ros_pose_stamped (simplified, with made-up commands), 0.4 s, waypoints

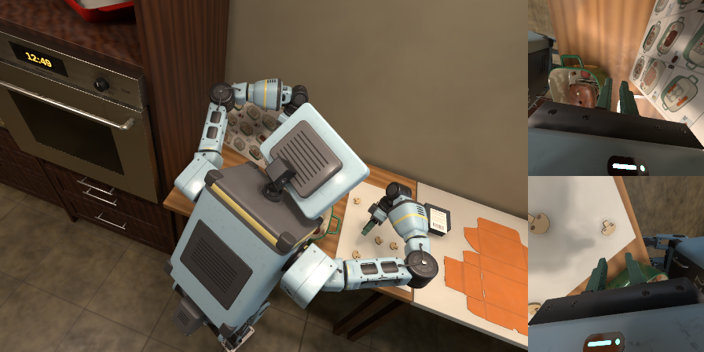R 445 -289 994, -46 3 -89, -88 -11 46, 32. L 457 236 1114, -31 5 -95, 94 16 -30, 15. Base. Camera -431 -294 2081, 54 34 -77, 67 -73 15
right_pose: {position: {x: 0.4445, y: -0.2892, z: 0.9941}, orientation: {x: 0.721, y: -0.651, z: -0.185, w: 0.150}}
right_gripper: {position: 0.0324}
left_pose: {position: {x: 0.4566, y: 0.2363, z: 1.1140}, orientation: {x: -0.642, y: -0.750, z: 0.082, w: 0.136}}
left_gripper: {position: 0.0146}
base: {forward: 0.0000, left: 0.0000, turn_left: 0.000}

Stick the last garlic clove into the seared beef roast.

right_pose: {position: {x: 0.4587, y: -0.4012, z: 0.9709}, orientation: {x: 0.837, y: -0.505, z: -0.207, w: 0.049}}
left_pose: {position: {x: 0.4566, y: 0.2363, z: 1.1139}, orientation: {x: -0.642, y: -0.750, z: 0.082, w: 0.136}}
base: {forward: 0.0000, left: -0.0002, turn_left: 0.000}
